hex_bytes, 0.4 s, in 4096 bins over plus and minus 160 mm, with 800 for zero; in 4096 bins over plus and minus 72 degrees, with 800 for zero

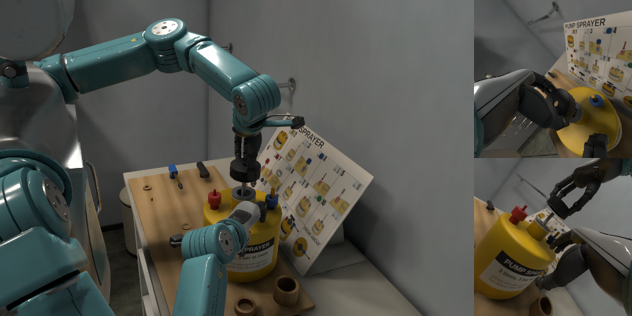R 52 530 655, 25 85 46, 42 -52 74, 70, tips 15 5 125, 24 89 125, 6 89 125. L 39 416 758, 0 100 0, 19 0 -98, 63, tips 16 -9 125, 24 -87 126, 6 -87 125. Base. Camera 696, 2 47 88, 100 -5 0

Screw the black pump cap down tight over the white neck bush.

8008008008008008004618008008008008008008008008007FD80A8B68008008007EF800800800800800800800800800800800800
